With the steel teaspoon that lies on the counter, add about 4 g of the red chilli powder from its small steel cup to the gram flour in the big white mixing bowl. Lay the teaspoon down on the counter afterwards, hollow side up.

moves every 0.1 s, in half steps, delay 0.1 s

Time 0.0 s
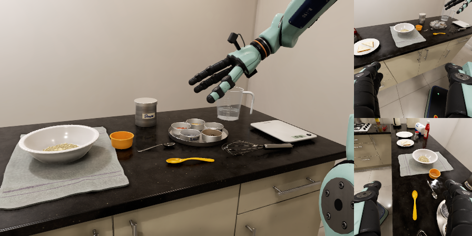C518 R523535437421560487485502599152t500408677i515590678m485590678e581458364 L440538289500558582600494504152t500592677i515409678m485409678e505455190

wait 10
R496504502493506496500t500504500i500497500m500497500
R492510506487512490500t500507500i500493500m500493500
R486514509480518486500t500510500i500490500m500490500
R483514512477522484500t500510500i500490500m500490500
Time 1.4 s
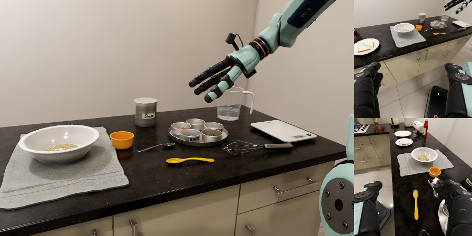C518 R522536437422562487489507599151t500412677i515586679m485586679e581458364 L440538289500558582600494504152t500592677i515409678m485409678e505455190

R482514510477524484500t500509499i500490499m500490499
R482514510478524482500t500507499i500490499m500490499
R482514510478524482500t500506500i500490500m500490500
R482514510478526482500t500506500i500490500m500490500
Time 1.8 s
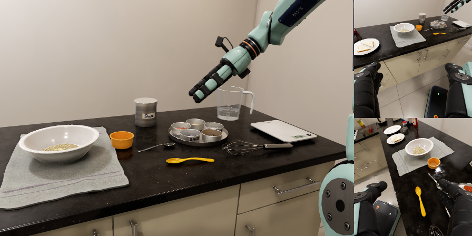C518 R519540439428569488507524597125t500425676i515572678m485572678e580459366 L440538289500558582600494504152t500592677i515409678m485409678e505455190

R483514512478528482500t500507500i500489500m500489500
R482512510480528484500t500508500i500489500m500489500
R482512510480528484500t500508500i500489500m500489500
R482512510480528484500t500508500i500489500m500489500
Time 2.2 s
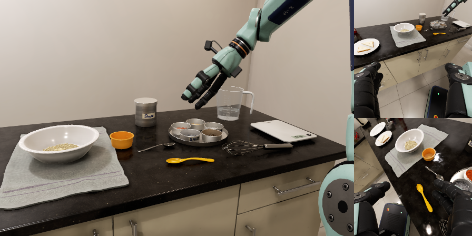C518 R515543442435575490530537588104t500433677i515559678m485559678e578459368 L440538289500558582600494504152t500592677i515409678m485409678e505455190

R482512513480530484500t500508500i500488497m500488497
R483510512483530484500t500509500i500488492m500488492
R482510510483530484500t500509500i500489488m500489488
R482512510483530484500t500509500i500490486m500490486
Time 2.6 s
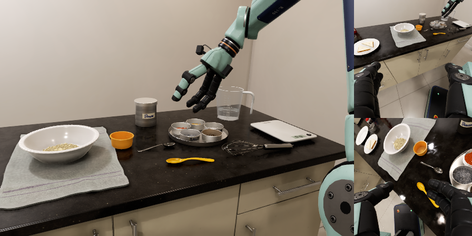C518 R512546444443581491552544573079t500443677i515544675m485544675e576460370 L440538289500558581600494504152t500592677i515409678m485409678e505455190

R482514510484532485500t500509495i500491490m500491490
R481512512485532483500t500510490i500490495m500490495
R482510510485532483500t500511486i500490498m500490498
R482512510487532485500t500510486i500494499m500494499
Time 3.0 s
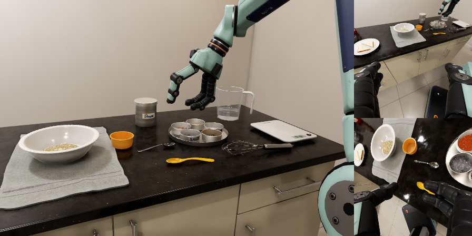C518 R508548447451587493572545553053t500456672i515531661m485531661e574462373 L440538289500558582600494504152t500592677i515409678m485409678e505455190

R483512512487534485500t500510492i500494500m500494500
R482514510487534485500t500508497i500496500m500496500
R481514512488534486500t500506500
R481514512490534485500t500505500
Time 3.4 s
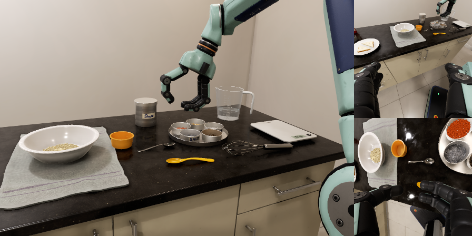C518 R505551449459591495587540529032t500469659i515523660m485523660e570464376 L440538289500558582600494504152t500592677i515409678m485409678e505455190

R482514510490534485500t500506500
R482514510491534486500t500502499i500499499m500499499
R482518510491536486500t500505497i500495498m500495498
R482518510494536486500t500502500i500499500m500499500
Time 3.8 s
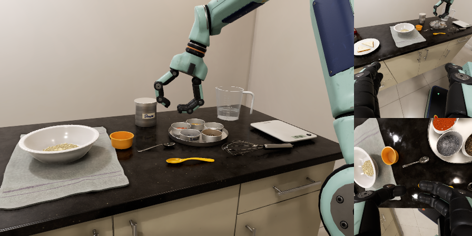C518 R500555452469595497595531500024t500475658i515522660m485522660e564467380 L440538289500558582600494504152t500592677i515409678m485409678e505455190

R482518510494536486500t500502500i500499500m500499500
R482518510494536486500t500500501i500502501m500502501
R482522510494536486500
R481522512497536486500
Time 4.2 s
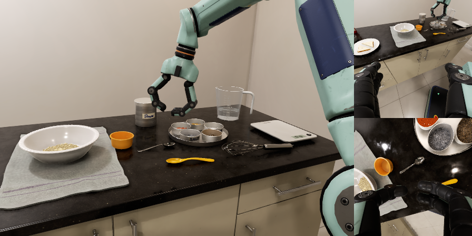C518 R497559455479598498594520473021t500477658i515520660m485520660e557470383 L440538289500558582600494504152t500592677i515409678m485409678e505455190

R481522512497536486500
R482524510498536487500
R483526512498536487500e469520515
R482528510498536487500
